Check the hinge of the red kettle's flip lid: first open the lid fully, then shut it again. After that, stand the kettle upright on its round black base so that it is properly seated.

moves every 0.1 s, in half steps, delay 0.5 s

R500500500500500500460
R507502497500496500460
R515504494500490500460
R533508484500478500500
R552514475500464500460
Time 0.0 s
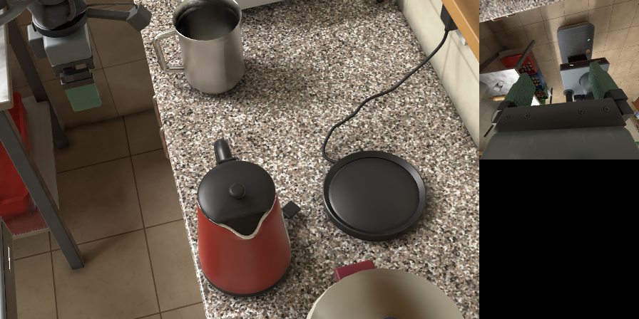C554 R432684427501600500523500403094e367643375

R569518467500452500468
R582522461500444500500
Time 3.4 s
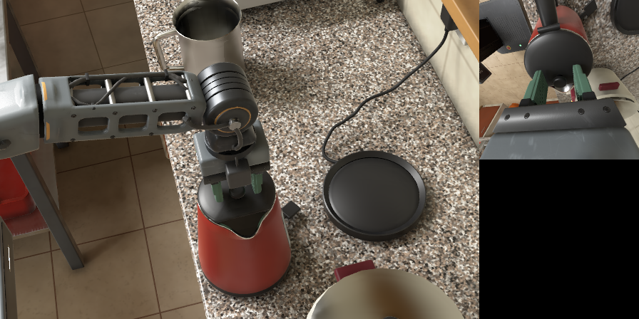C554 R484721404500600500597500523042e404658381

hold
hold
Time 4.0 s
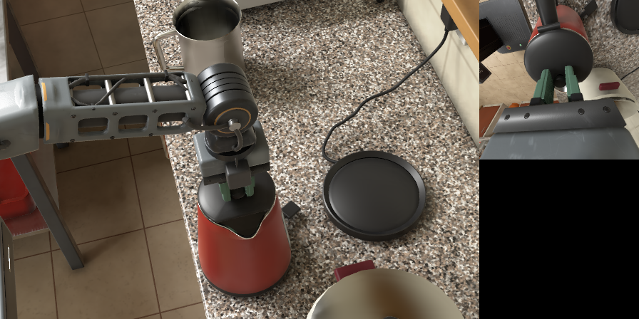C554 R484721403500600500597500523023e404658381

R497468524467498491500
R493466531465500491500
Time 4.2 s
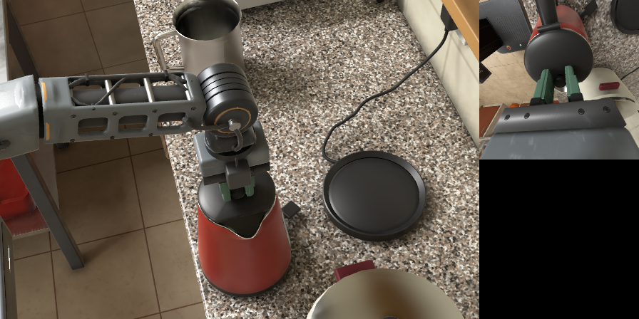C554 R484721403500600500597500523023e404658381

R493470537463500491500
R492476541463498491500
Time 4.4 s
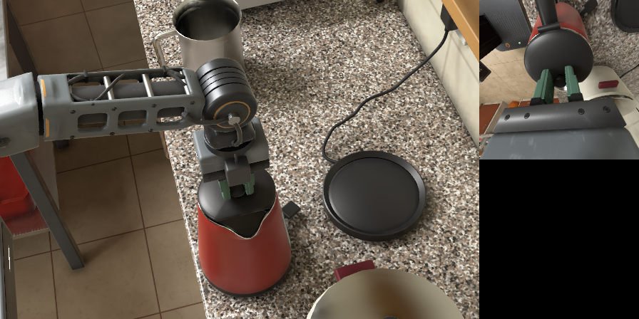C554 R484720404501600496597500523023e404658382

R492482545463498491500
R491488547461498490500
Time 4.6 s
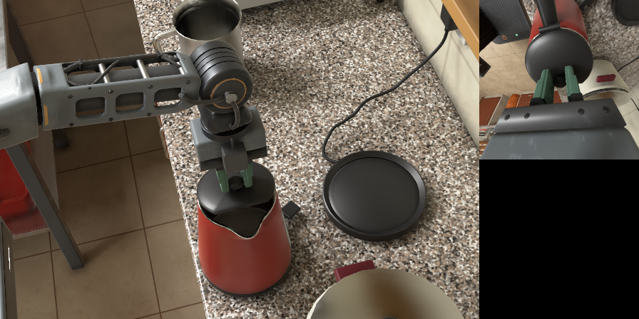C554 R484717405503599485597500524023e403658384

R492496543463500491500
R495502536465500491500
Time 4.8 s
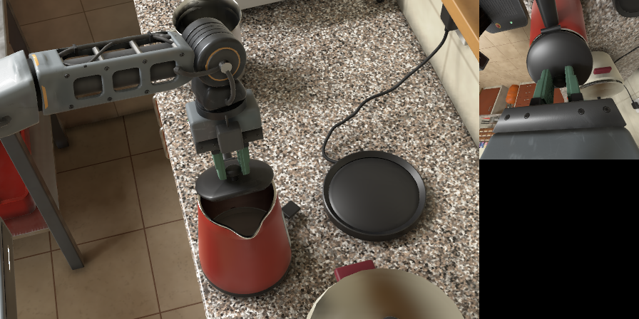C554 R483713408507596472597500523023e403658388

R496506526471498492500
R499506520479498495500
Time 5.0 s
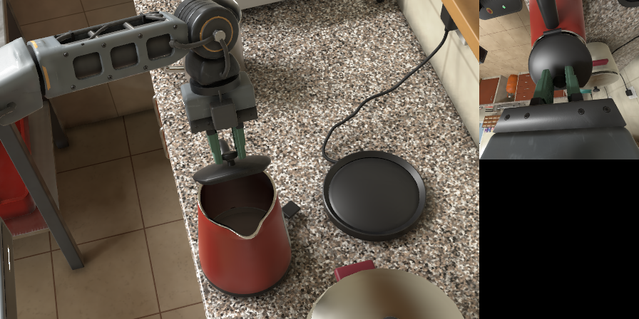C554 R482710412510591459597500524023e403660392

R501506510
hold
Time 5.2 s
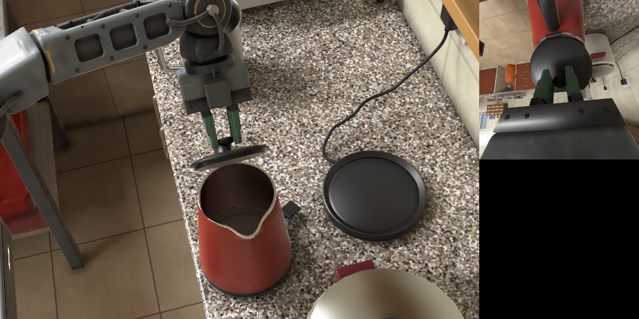C554 R480708417513583446597500524023e404663398

R502504500500498500500
hold
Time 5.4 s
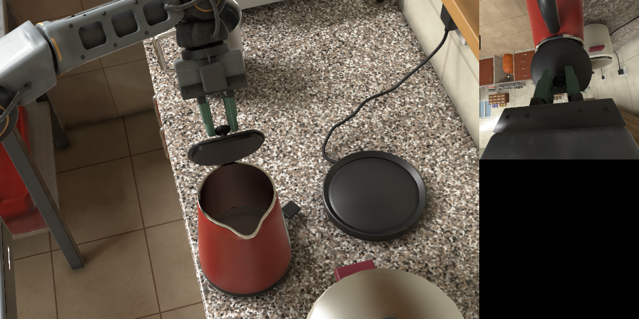C554 R480708420514577438597500523023e405667403

hold
R505502493510500501500
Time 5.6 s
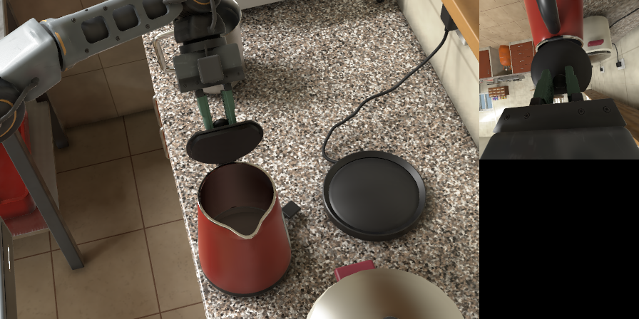C554 R479708423517569430597500523023e405669406

R507502483521500505500
R510502469531500508500
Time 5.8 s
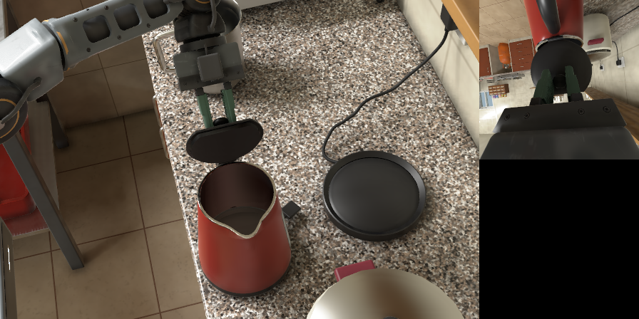C554 R479708423517568429597500523023e405669406

R512506461537500509500
R512512457541500510500
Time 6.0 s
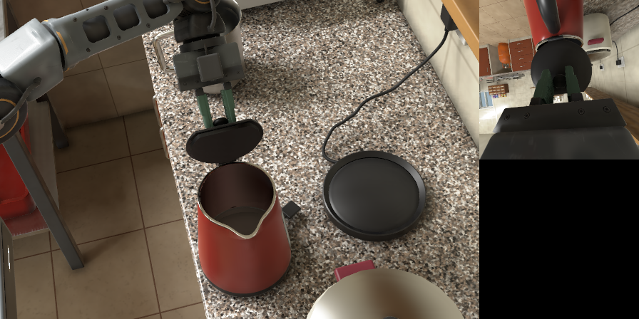C554 R479708423517568429597500523023e405669406

R512516457539500510500
R512522461537500509500
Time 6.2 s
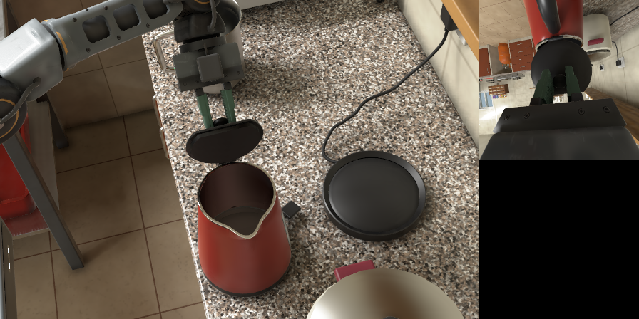C554 R479708423517568429597500523023e405669405

R511526465537500509500
R511532467537500509500
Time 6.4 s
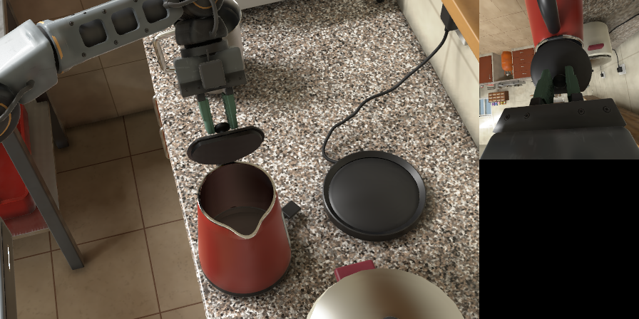C554 R480708420515577438597500524023e404666401

R508534471535502509500
R507532479533502507500
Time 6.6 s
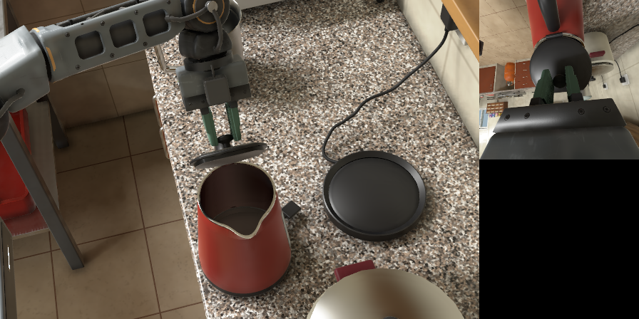C554 R481709415512586451597500524023e403662396

R504528486529500506500
R503524492521500505500
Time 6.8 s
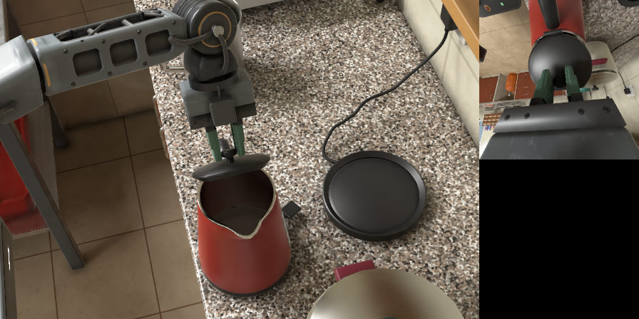C554 R482711411509593463597500524023e403660391

R503520494512500504500
R500518498
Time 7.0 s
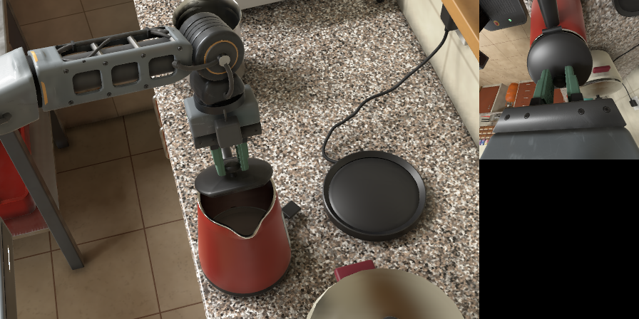C554 R483714407506597477597500524023e403658387

R500522498
hold
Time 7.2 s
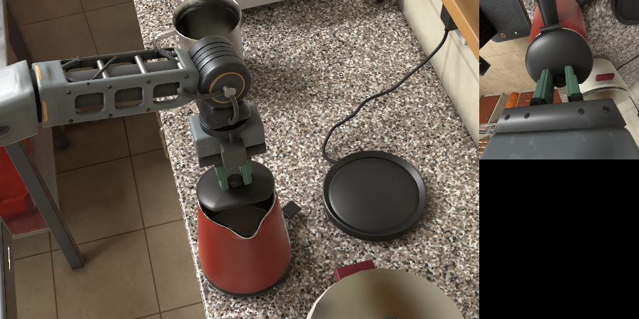C554 R484718405503599489597500524023e403658384

R500516500502500502500
R500510500
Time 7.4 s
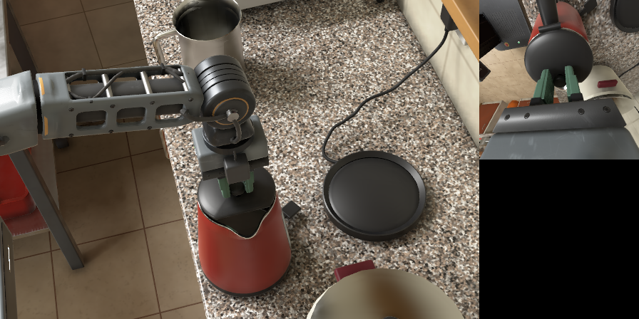C554 R484720404501600498597500524023e404657382

R500502500500500502500
R500500500
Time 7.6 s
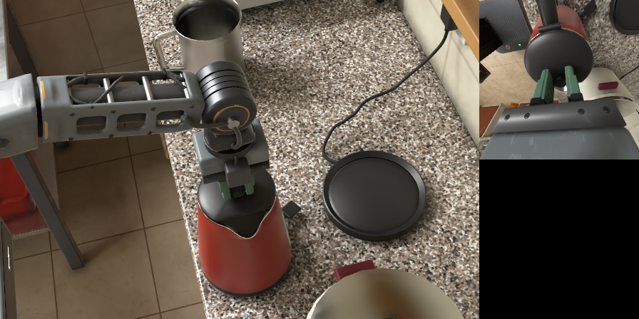C554 R484721404501600500597500524023e404657381

hold
hold
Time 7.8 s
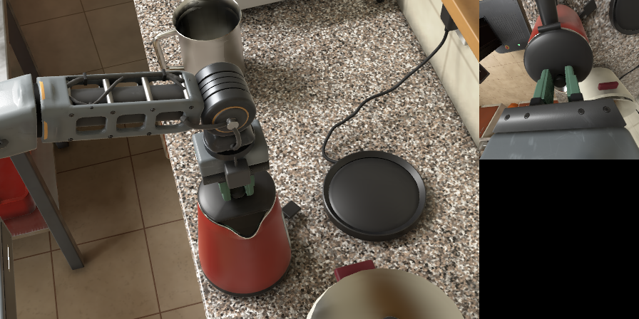C554 R484721404501600500597499524023e404657381

R500500500500500502523
hold
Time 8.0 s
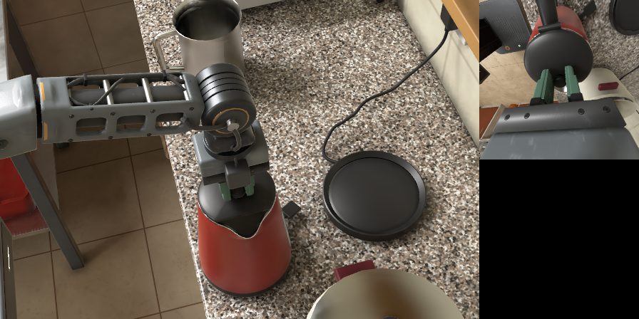C554 R484721404501600501597499524023e404657381

hold
hold
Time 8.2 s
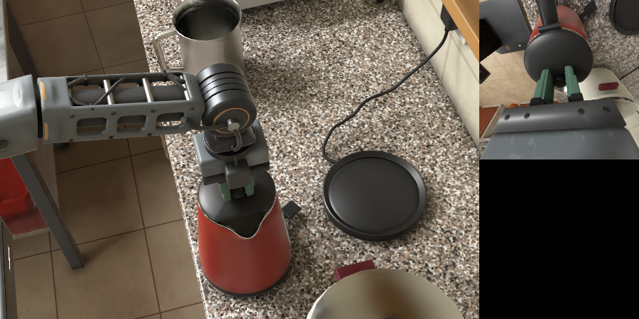C554 R484721404500600500597500524023e404657381

hold
hold
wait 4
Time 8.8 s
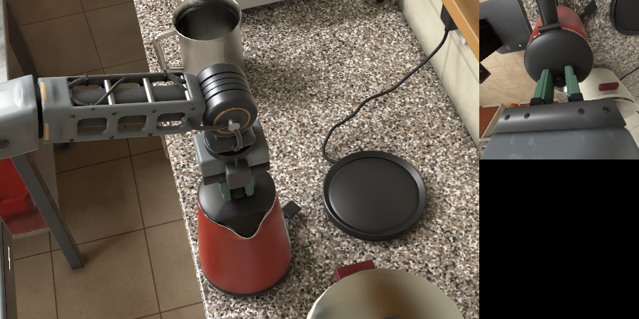C554 R484721404500600501597500524023e404657381

R500494500500500498500
R499484504
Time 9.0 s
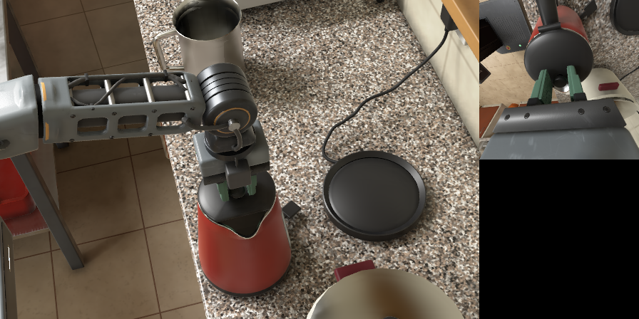C554 R484721404500600500597500524029e404657381

R497478510500502486500
R493476517501504468500
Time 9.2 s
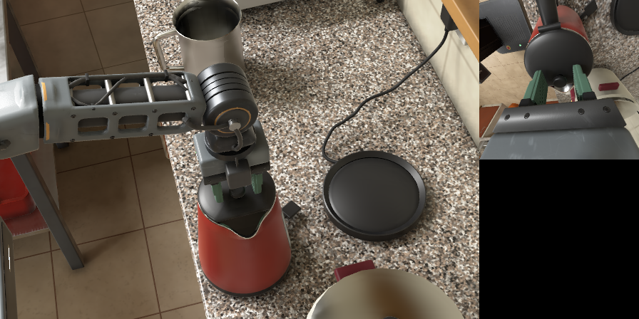C554 R484721404500600500597500524046e404658381

R486478528501506452500
R478486541502508444500
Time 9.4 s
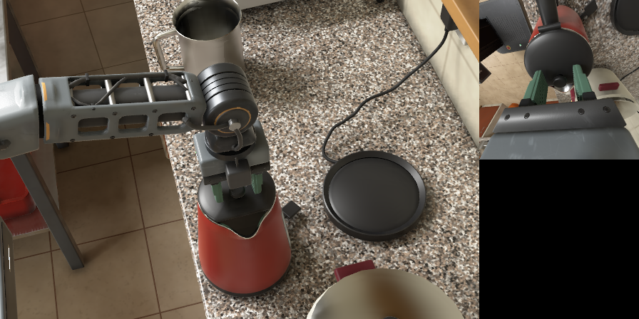C554 R484721404500600500597500524046e404658381

R475496547500508443500
R475504547501506448500
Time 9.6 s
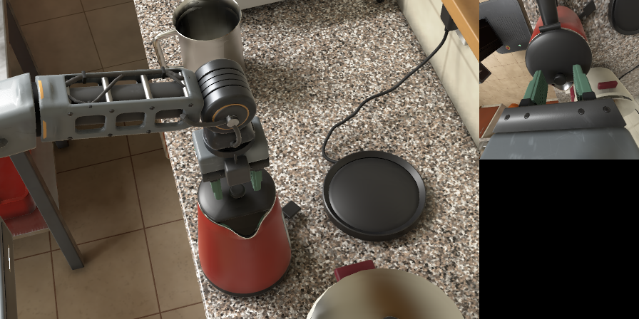C554 R484719404502600500597498524046e403657381

R478510541503504454500
R481514534501504462500
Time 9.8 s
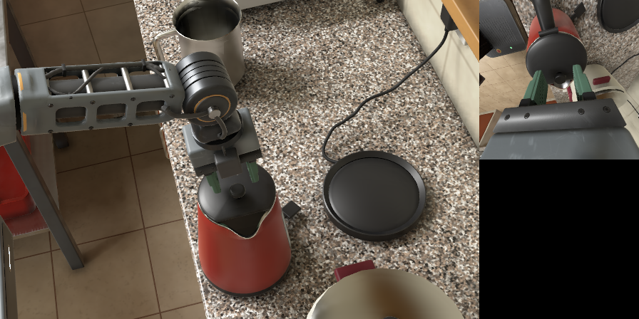C554 R484717406511599500597489522046e398654381

R486514528500504470500
R489514523502504474500
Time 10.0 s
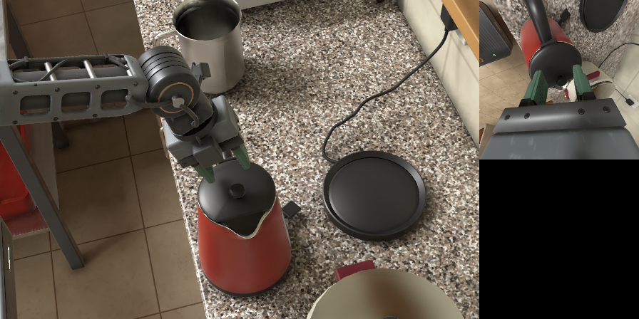C554 R481715411537593500591464519046e389649380

R489516519502504474500
R490518517501504476500
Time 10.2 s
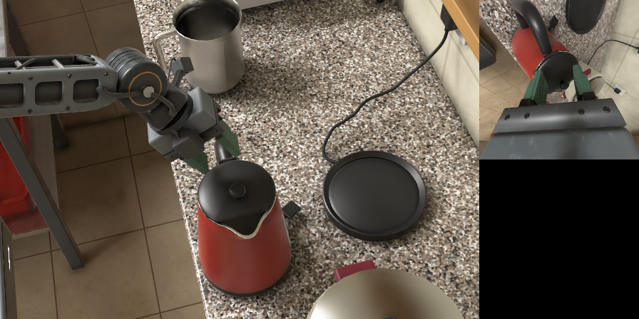C554 R478716416553585499583447517046e382646380

R492520515501504476500
R494520511502504474500
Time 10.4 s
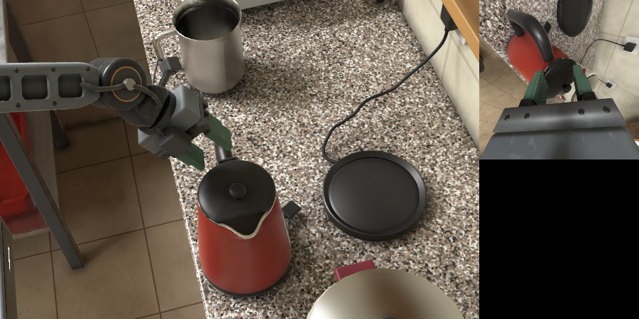C554 R476717419562579499578439516046e378645380

R497522510502502474500
R497524508500502474500
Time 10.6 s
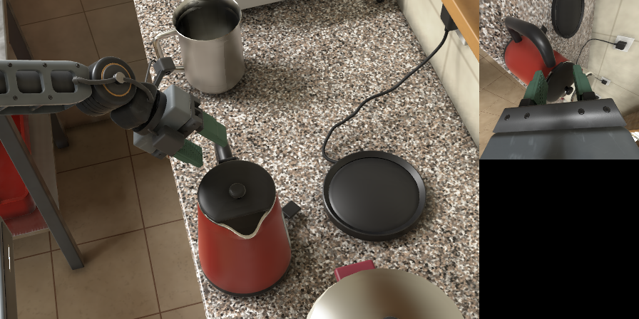C554 R475719422571570498570430514046e377645381

R499522506501504476500
R499516504503502482500
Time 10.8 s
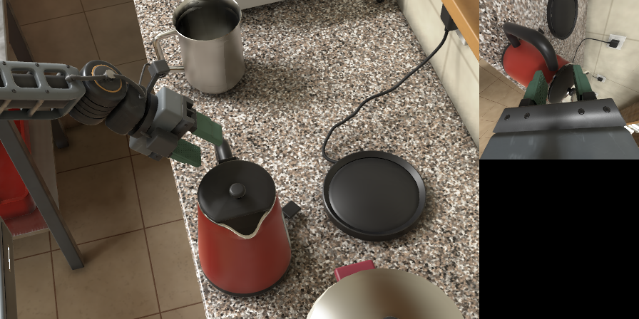C554 R474721424577564498564424513046e377645382

R500508502501500490500
hold
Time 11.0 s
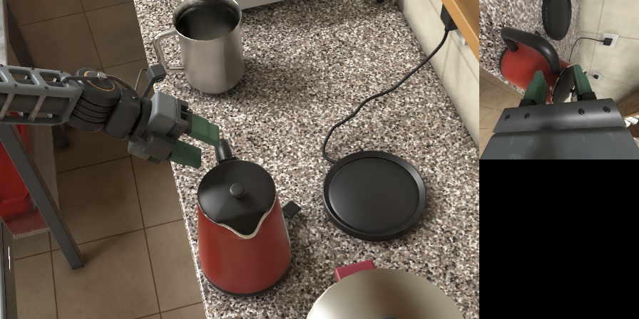C554 R473723425583556497556418512046e378646383

hold
hold
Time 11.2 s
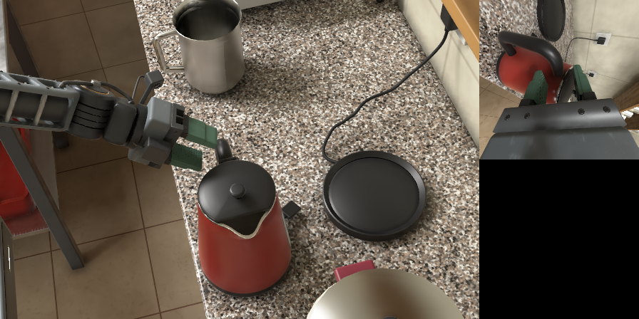C554 R473726426588548496548413512046e380647386

R510502499500502500500
R520506501
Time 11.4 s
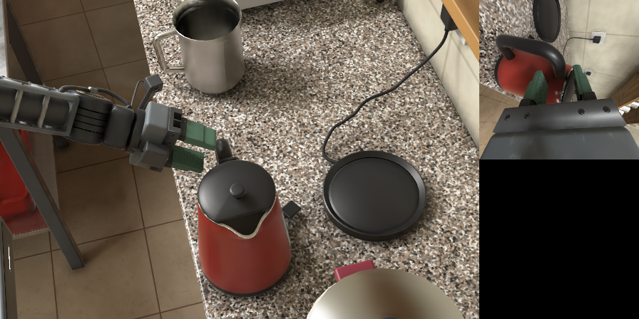C554 R473728426590543496543410510046e381648388

R534514501500502500500
R540518500500502500460
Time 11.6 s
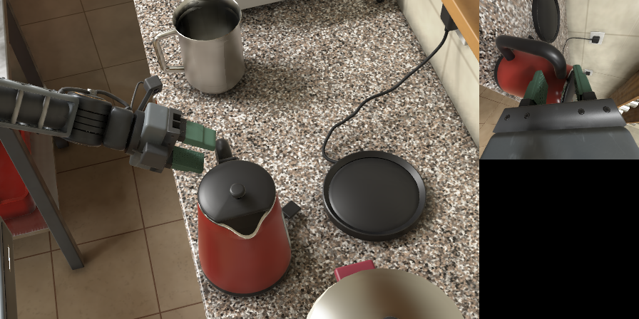C554 R473728426590542496543410511046e382648388

R536516499500500500460
R524510499500500500460
R510504499
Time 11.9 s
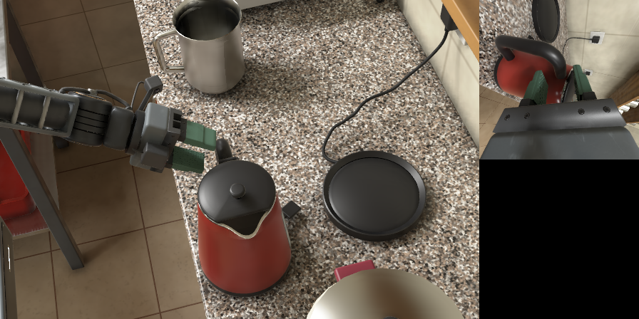C554 R473728426590542496543410510046e382648389

hold
R500500500500500500463
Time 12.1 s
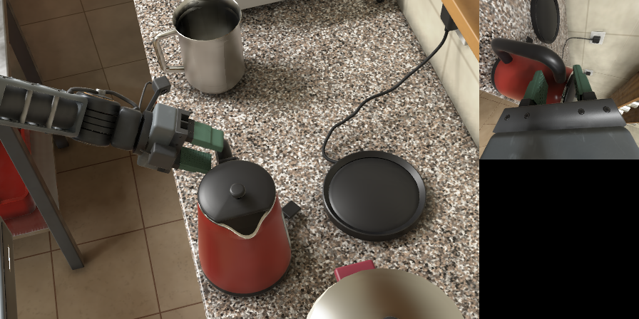C554 R477729426590542495543410510046e385650390

hold
R500498500
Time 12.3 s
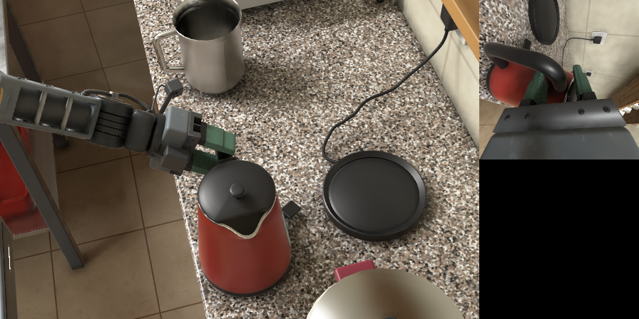C554 R481731426590542495543410510046e388651391

hold
hold
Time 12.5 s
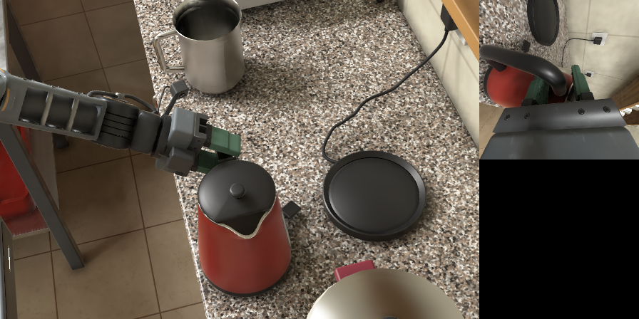C554 R482732426590542494543410510042e389652392

hold
hold
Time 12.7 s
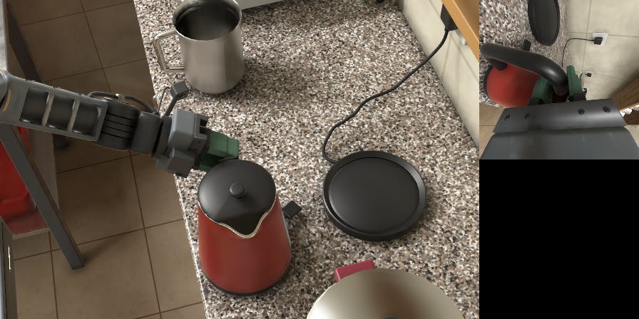C554 R482732426590543494543410510027e389652392

R500496500
hold
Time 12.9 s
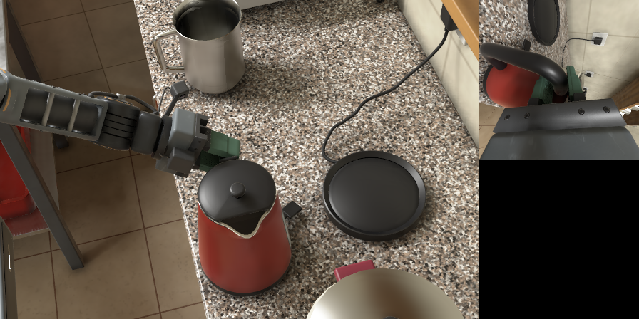C554 R482732426590543494543410511027e389652392

hold
R498488500500500498500
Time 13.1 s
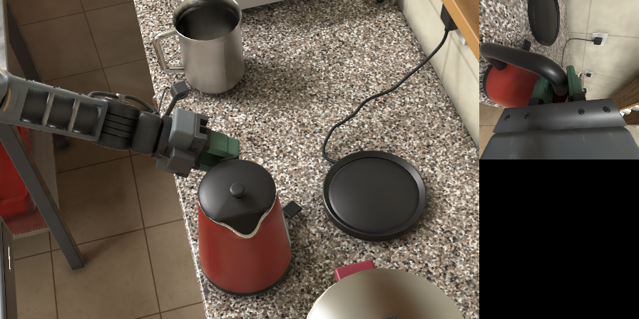C554 R482732426590542494543410511027e389652392

R500478500499500496500
R502460502495500491500
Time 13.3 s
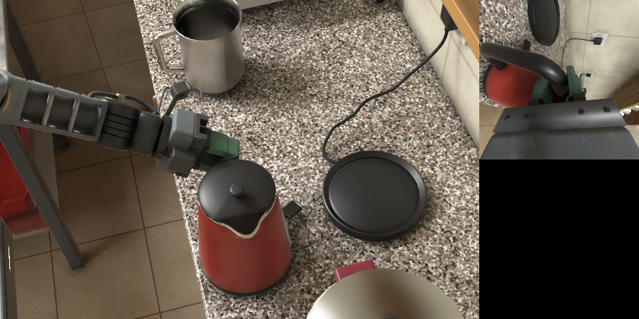C554 R482732426590542494543410511027e389652392

R509444505490498486500
R528434514487494490500
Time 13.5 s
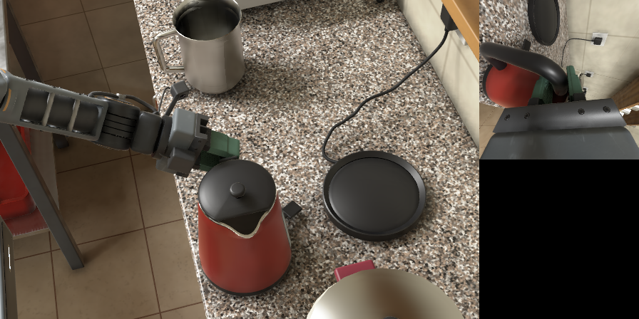C554 R483732426590542494543410511027e389652392

R549430527493490493500
R571440538493484495500
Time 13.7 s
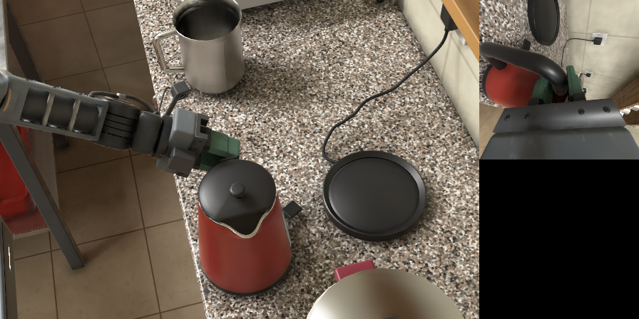C554 R483732426590542494543410511027e389652392

R585456544493480495500
R594472546492480497500
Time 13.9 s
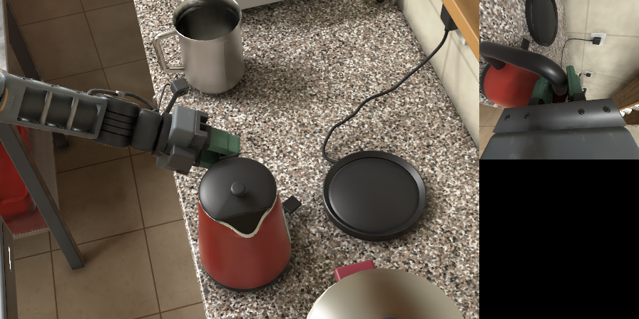C554 R483729426591541495542410510027e388651391

R596482548494482497500
R594490548494482497500
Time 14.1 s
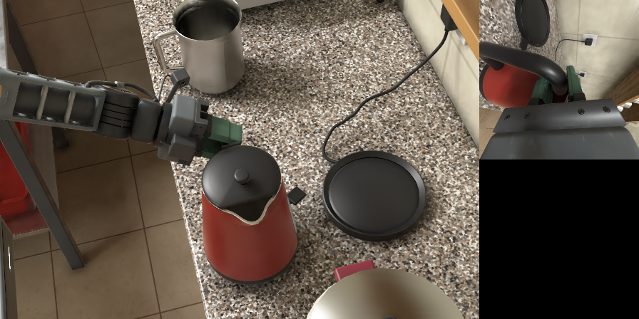C554 R485723427592539495539409513027e387651390

R592498548492482497500
R587508543492482497500
